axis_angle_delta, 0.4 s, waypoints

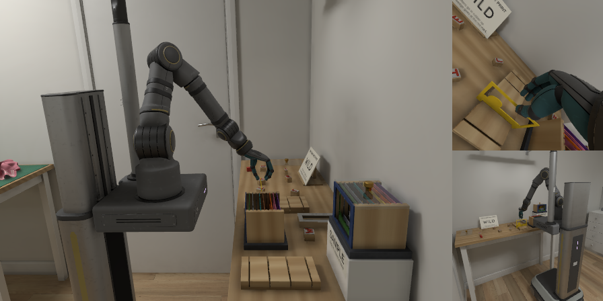R 372 222 923, 5 0 -100, 100 1 5, 18, tips 13 24 104, 20 54 105, 5 55 105. Base. Camera 344 -850 1296, -9 97 -24, 100 8 -5

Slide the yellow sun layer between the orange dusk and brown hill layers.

position: -0.3 -0.1 -1.5; rotation: -0.11 -0.07 -0.99 0.5; gripper: 0.8; thumb: 0.0 0.4 0.0; index: 0.0 -0.4 0.0; middle: 0.0 -0.6 0.0
base: 0.0 0.0 0.0
